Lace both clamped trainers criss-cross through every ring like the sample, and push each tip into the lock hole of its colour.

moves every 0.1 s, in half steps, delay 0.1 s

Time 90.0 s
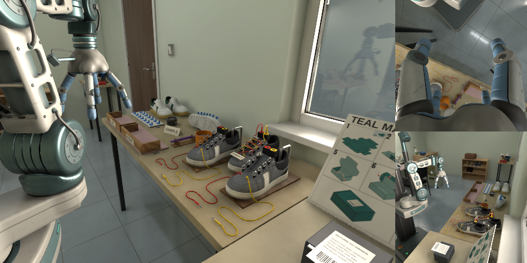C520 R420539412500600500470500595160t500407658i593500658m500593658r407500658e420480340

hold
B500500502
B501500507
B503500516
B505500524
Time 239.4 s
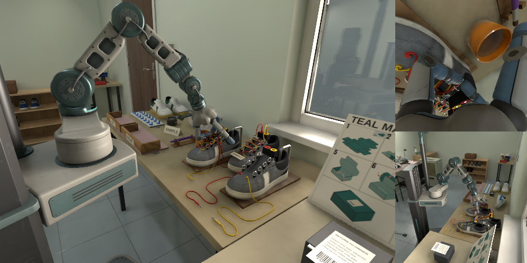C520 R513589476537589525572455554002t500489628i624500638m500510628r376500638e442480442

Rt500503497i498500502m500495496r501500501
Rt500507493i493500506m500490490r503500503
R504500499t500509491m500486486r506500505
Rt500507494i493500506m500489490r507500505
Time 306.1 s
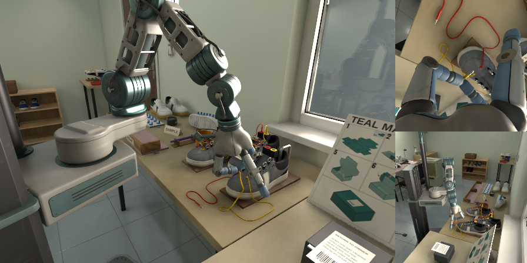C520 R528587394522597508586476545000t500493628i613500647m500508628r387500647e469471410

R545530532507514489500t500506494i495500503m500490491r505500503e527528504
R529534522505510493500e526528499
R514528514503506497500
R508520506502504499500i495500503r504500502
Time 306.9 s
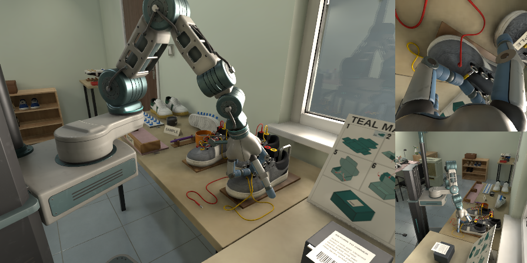C520 R539595404531594511589467532000t500493628i603500653m500508628r397500654e476477411

hold
Rr502500501
hold
hold
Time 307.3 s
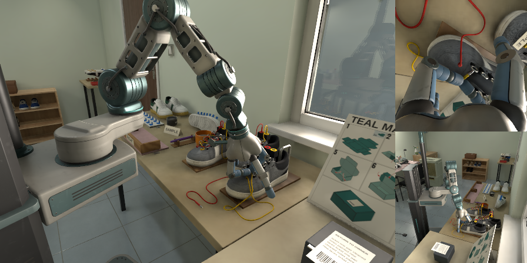C520 R539595403532594511589467533000t500493628i598500655m500508628r401500655e476477411

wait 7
R500500506499496498500
R498500510496490498500
R496500517495486497500
R495500519495484497500
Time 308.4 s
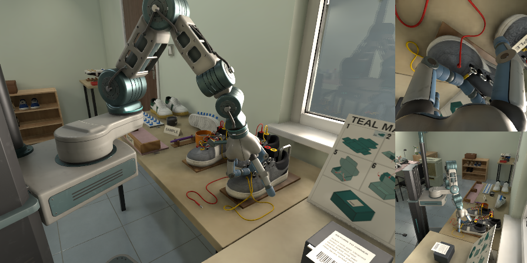C520 R539595404532594511587467536000t500493628i598500655m500508628r401500655e476477411

R495502519495480497500
R496502517493480495500
R494502515495482497500
R495500512496486498500
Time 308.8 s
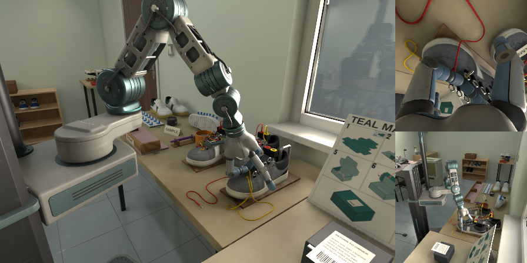C520 R538595409533594511579466550000t500493628i598500655m500508628r401500655e475476413

R498500507499492498500
hold
hold
hold
hold
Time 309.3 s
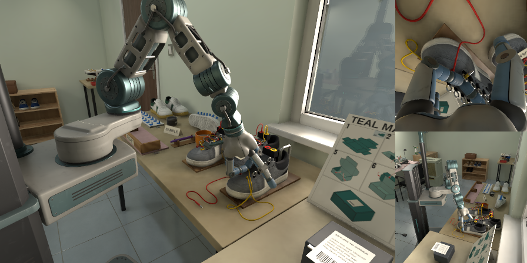C520 R537595410534593512576466555000t500493628i598500655m500508628r401500655e474476414

hold
Rt500505494i501500500m500491491r499500499
Rt500501497i510500495m500497495r491500495
Rt500494499i520500488m500504498r485500491
Rt500492500i517500489m500508500r482500488
Rt500491501i514500490m500509501r486500490
Rt500496501i511500491m500509502r488500490
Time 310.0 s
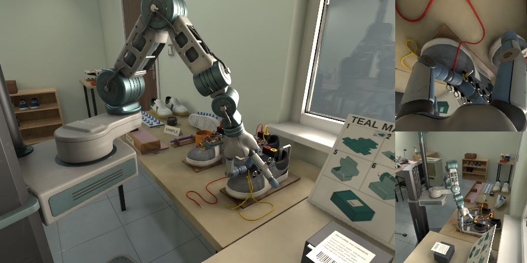C520 R537595410534593512576466555003t500488627i613500647m500510625r388500648e475476414

Rm500507502
Rm500506503
R498498504m500505503
R497490503m500504503
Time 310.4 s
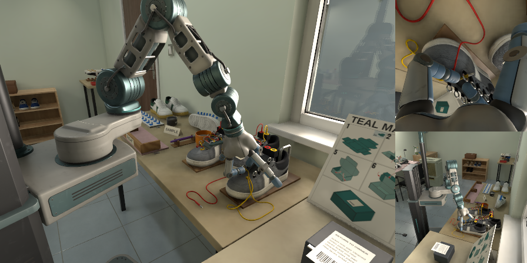C520 R537595409534593512576466555013t500484628i623500639m500516626r377500639e474476414

R493482501m500504503
R489476499m500502503
R487478503506500500500m500500502
R485490513514500498500m500497499
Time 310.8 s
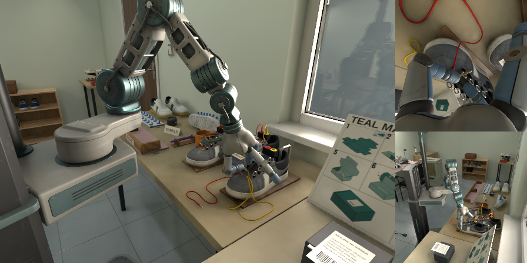C520 R536591410534593512576466555017t500484628i624500638m500520629r376500638e472474415

R487502522519500497500m500496498
R494514521514500498500
R500522516508500501500
R506522510
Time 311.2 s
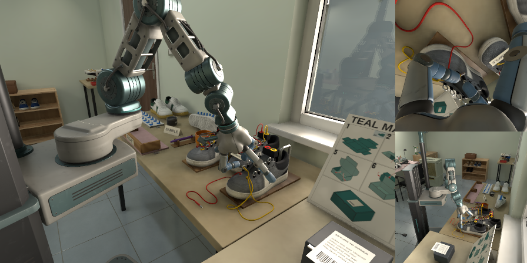C520 R533591413535591521576459551014t500484628i624500638m500517628r376500638e471474412

R508520506
R505516503
R504510502
hold
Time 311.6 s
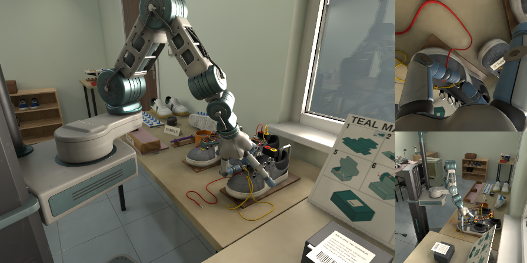C520 R535596415534591523576459550013t500484628i624500638m500516628r376500638e475477411

R500500500
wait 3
Rt500505500m500495500
hold
Rt500505500m500495500
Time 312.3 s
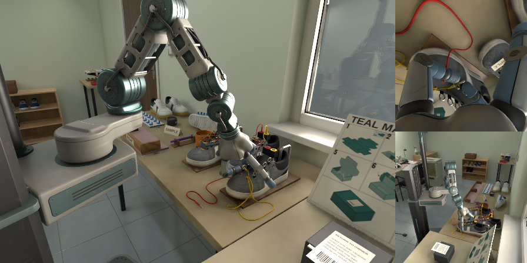C520 R535596415534591523576459550012t500485628i624500638m500516628r376500638e475477411

Rt500505500m500495500
Rt500505500m500495500
Rt500501499m500499499
Rt500503496i497500503m500495494r502500502
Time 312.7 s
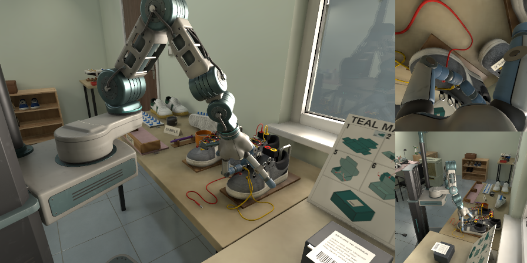C520 R535596415534591523576459550000t500491628i624500638m500510629r376500638e475477411

Rt500505493i494500505m500490489r505500504
R498500501t500507493i493500506m500488488r507500506
R495500507i493500505m500490491r507500505
R490498513t500506496i493500505m500492493r507500505
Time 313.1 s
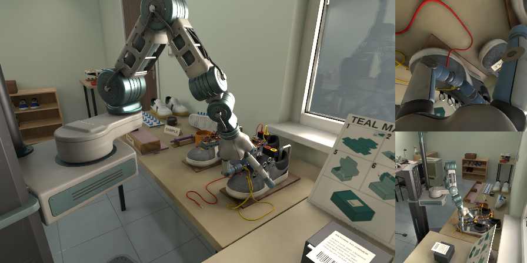C520 R535596415534591523576459550000t500493625i619500642m500507625r380500641e475477411

R485496523t500504497i493500505m500494495r507500505
R482488525t500503499i493500505m500496497
R484470524i494500504r504500503
R481454521498498501500t500503498i495500503r503500503
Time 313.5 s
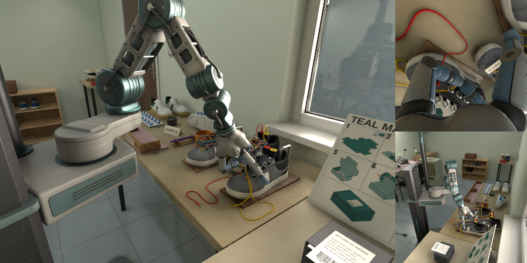C520 R532595419534591523576459550000t500493626i611500648m500507626r388500647e472475413

R473444518493498504500t500503497i498500502r503500503
R458438515485496510500
R433438514474492516500t500504497i499500500m500493495r501500501
R413438518468490521500t500505496i501500499m500493494r498500499
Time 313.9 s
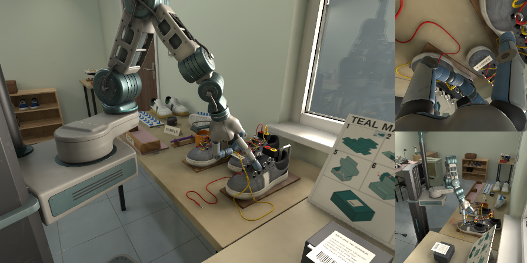C520 R526584423531593518576464554000t500493627i608500651m500508626r391500650e460468421

R401436523471490522500
R395436531480490520500t500506495i498500501m500492493r497500497
R390434537487488516500
R388434544495488512500t500506494i495500503m500491492
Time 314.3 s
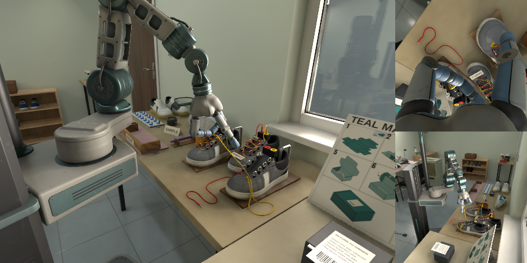C520 R505570427518598502575485564000t500493627i608500651m500507627r389500649e437462431

R386432548497488513500
R386432548497488513500t500507493i496500502m500490490r501500500
R388432547499488511500
R386434548499488511500i496500502m500489489r503500502
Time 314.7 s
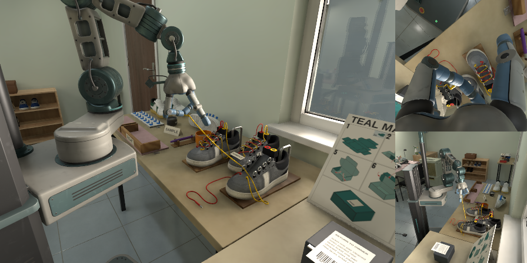C520 R481555437510599500570493571000t500493627i603500653m500507627r388500648e409462432

R386434548500488513500t500507492r507500505
R392434546500490513500
R401438541499490511500i498500501r504500502
R415446535499492508500i498500501r498500499
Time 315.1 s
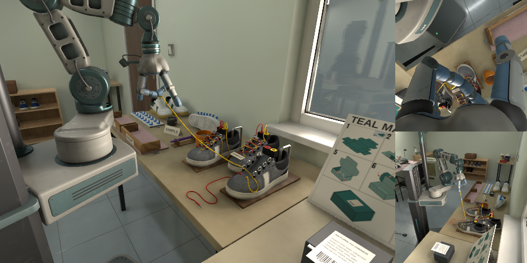C520 R457541447504600500565497576000t500493627i599500655m500507627r394500652e387465424

R435456528
R453466521r501500500
R470478514r500500499
R481486508
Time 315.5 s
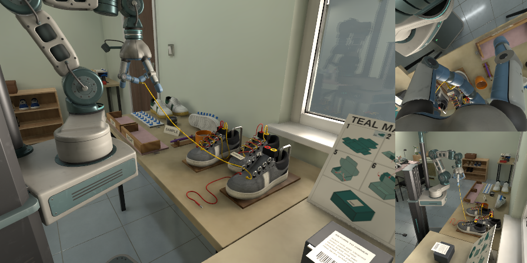C520 R442532453501600500562500578000t500493627i598500656m500507627r393500651e380467416

Rr504500502
R498498501m500489490r508500504
hold
Rr506500503
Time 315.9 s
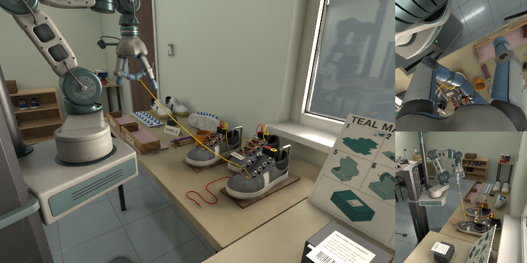C520 R440530454500600500562500579000t500493627i598500656m500507627r397500653e380467414

hold
hold
hold
hold
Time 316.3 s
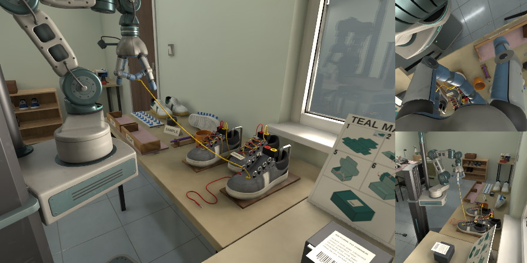C520 R440530455500600500562500578000t500493627i598500656m500507627r402500656e380467415

hold
hold
hold
R516502494
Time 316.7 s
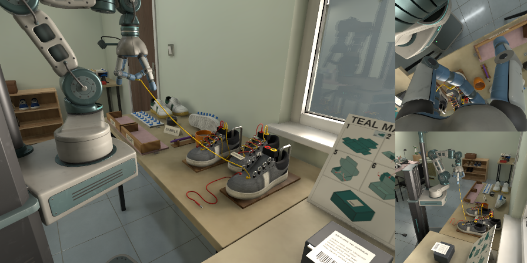C520 R440530455500600500562500578000t500493627i598500656m500507627r403500656e380467415

R535506489500502500500
R563514479500510500500
R585522471500524500500
R601530465500552500500
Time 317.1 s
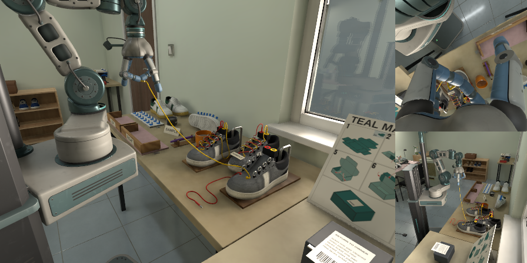C520 R447531452500600500564500577000t500493627i598500656m500507627r403500656e383467419

R607536462500576500500
R610542463499594498500
R611544461499604498500
R610542463499606498500
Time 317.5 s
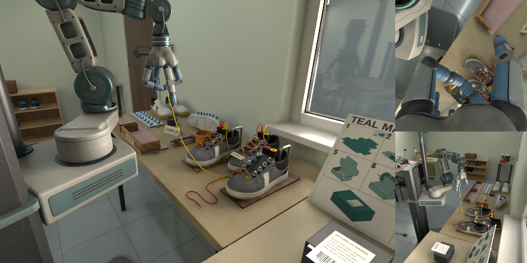C520 R469539444499600500594501535000t500493627i598500656m500507627r403500656e400463430

R610542463499608498500
R610544463500608497500
R611544461500608497500
R611542461500606497500e614516496
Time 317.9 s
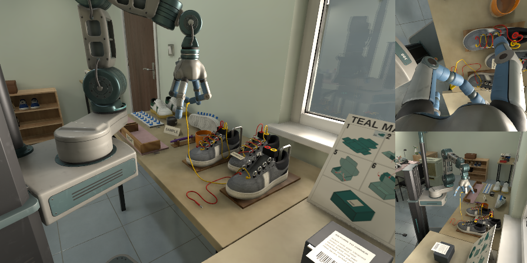C520 R493548436499600500591501458000t500493627i598500656m500507627r403500656e425461433

R610542463499606498500
R608544464497608497500
R613544463499608496500
R613544463500608497500
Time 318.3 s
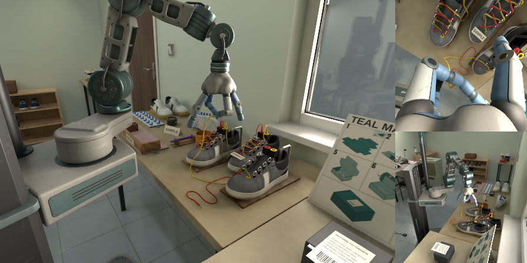C520 R516557428498600500534500406000t500493627i598500656m500507627r403500656e450465431

R611542464500606497500
R609544466500602497500
R605544469500596497500
R594542478499576498500
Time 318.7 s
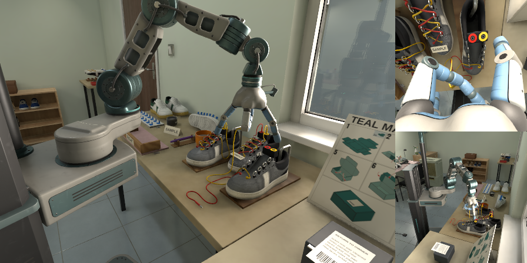C520 R539567420499600500458500409000t500493627i598500656m500507627r403500656e474474426

R580540490499550498500
R562538500499524496500
R545534507500508497500
R528528508
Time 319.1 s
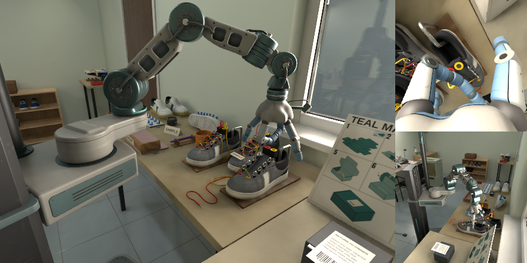C520 R557576416499600500426499433000t500493627i598500656m500507627r403500656e490484422

R515524506
R505516503
R500508503
hold
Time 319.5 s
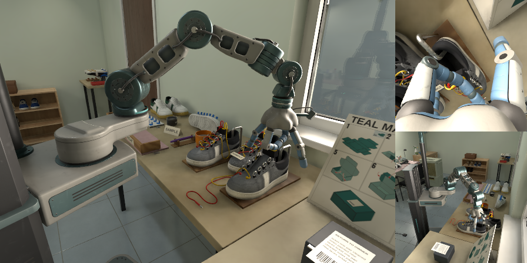C520 R561581417499600500425499433000t500493627i598500656m500507627r403500656e495488422

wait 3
Rt500504496m500494495
Rt500499500m500499500
Rt500498500m500502500
Rt500496500m500505500
